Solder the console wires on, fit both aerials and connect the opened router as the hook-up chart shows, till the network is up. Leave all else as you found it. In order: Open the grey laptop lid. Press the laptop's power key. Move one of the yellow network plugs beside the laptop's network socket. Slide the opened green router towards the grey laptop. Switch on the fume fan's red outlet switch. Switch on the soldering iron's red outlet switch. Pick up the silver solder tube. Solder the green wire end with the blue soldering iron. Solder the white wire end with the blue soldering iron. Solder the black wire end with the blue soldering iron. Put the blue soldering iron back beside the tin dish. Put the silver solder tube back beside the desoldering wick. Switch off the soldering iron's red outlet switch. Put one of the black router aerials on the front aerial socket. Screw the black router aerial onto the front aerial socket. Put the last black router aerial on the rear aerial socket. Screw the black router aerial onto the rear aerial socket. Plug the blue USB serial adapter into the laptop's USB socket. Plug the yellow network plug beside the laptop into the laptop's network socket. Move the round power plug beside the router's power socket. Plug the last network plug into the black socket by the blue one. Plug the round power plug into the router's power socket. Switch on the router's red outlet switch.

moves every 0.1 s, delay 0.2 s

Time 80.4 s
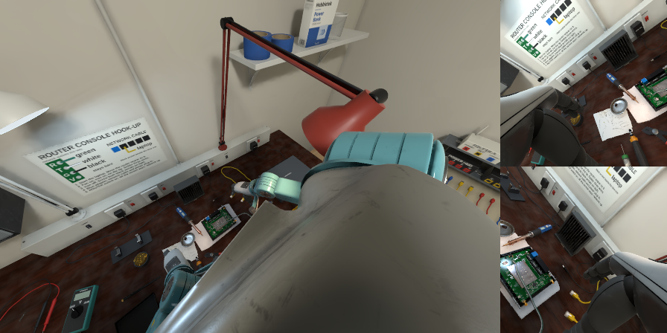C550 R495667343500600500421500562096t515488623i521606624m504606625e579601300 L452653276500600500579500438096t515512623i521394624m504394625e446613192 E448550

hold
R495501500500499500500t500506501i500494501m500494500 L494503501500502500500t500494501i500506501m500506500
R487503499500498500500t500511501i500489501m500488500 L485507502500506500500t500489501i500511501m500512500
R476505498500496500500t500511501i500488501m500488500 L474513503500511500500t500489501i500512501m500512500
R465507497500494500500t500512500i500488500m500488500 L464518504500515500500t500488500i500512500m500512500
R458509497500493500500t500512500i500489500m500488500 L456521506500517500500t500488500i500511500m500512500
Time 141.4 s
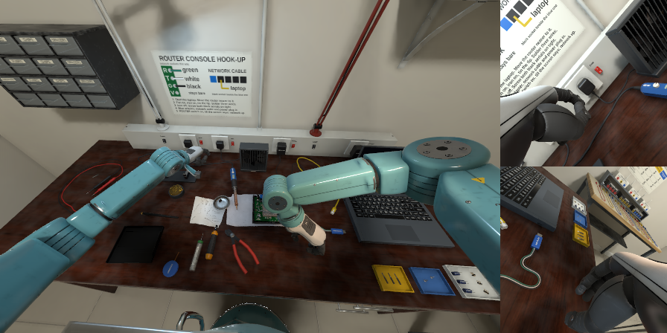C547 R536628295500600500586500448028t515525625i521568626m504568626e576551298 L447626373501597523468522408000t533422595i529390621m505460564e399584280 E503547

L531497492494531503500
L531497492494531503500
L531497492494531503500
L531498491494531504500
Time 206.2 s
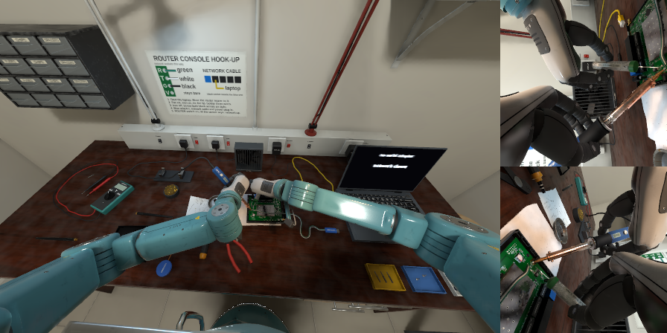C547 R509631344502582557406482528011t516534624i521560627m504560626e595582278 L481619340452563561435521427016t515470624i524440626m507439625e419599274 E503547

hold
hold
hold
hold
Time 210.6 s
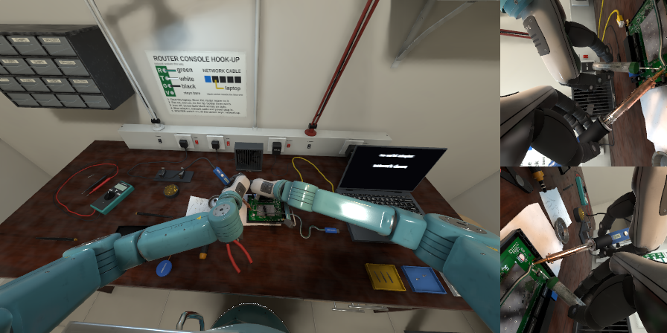C547 R509632344502582557406482528011t516534624i521560627m504560626e595583278 L482620340452563561435521427016t515470624i524440626m507439625e419599274 E503547

hold
hold
hold
hold
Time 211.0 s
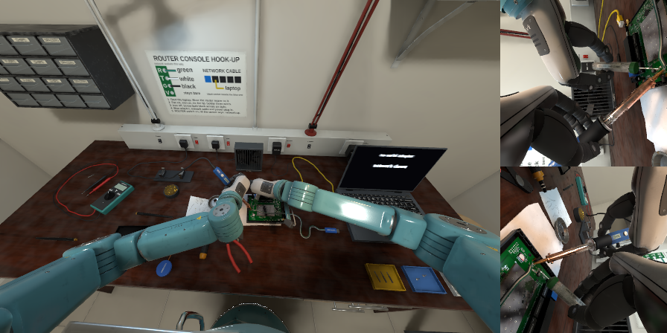C547 R509632344502582557406482528011t516534624i521560627m504560626e595583278 L482620340452563561435521427016t515470624i524440626m507439625e419599274 E503547

hold
hold
R500499501
R500498501
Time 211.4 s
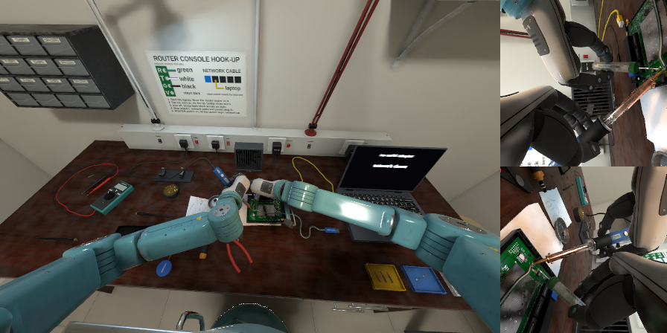C547 R509632344502582557406482528011t516534624i521560627m504560626e595583278 L482620340452563561435521427016t515470624i524440626m507439625e419599274 E503547

R499497499
L499498500
L498497500e497497504
R501499500 L499497500
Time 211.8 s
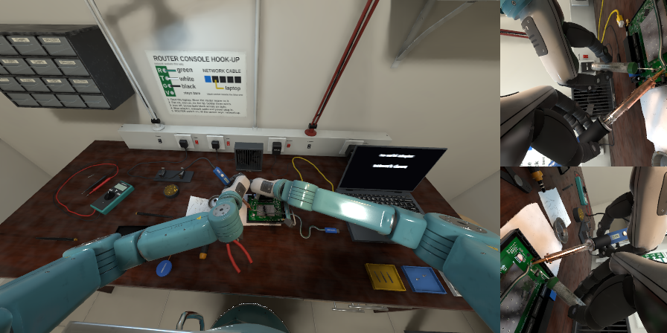C547 R509631344501582557406482528011t516534624i521560627m504560626e595583278 L482620340452563561435521427016t515470624i524440626m507439625e419599274 E503547

L501498498
hold
hold
hold
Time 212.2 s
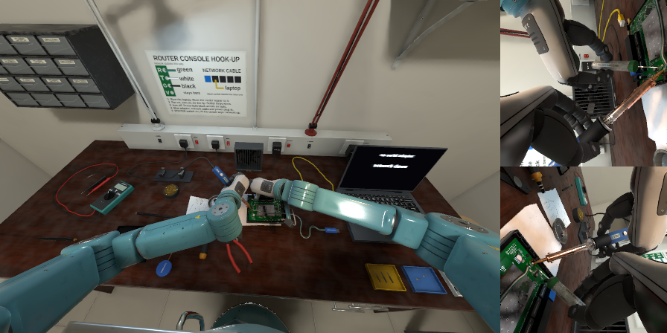C547 R509630344502582557406482528011t516534624i521560627m504560626e595582278 L482619340452563561435521427016t515470624i524440626m507439625e419599274 E503547

hold
hold
hold
hold
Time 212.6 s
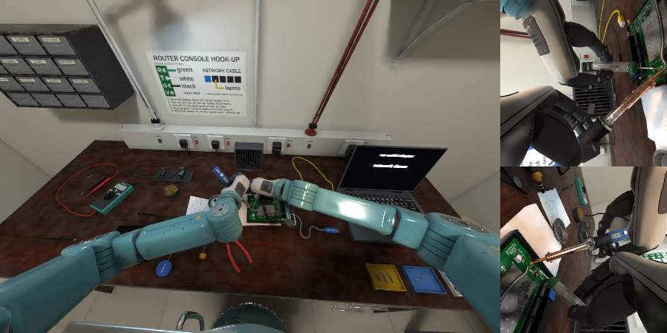C547 R509630344502582557406482528011t516534624i521560627m504560626e595582278 L482619340452563561435521427016t515470624i524440626m507439625e419599274 E503547

hold
hold
hold
hold
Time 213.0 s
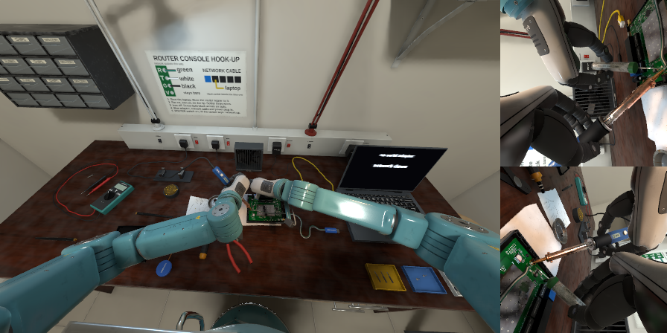C547 R509630344502582557406482528011t516534624i521560627m504560626e595582278 L482619340452563561435521427016t515470624i524440626m507439625e419599274 E503547

hold
hold
hold
hold
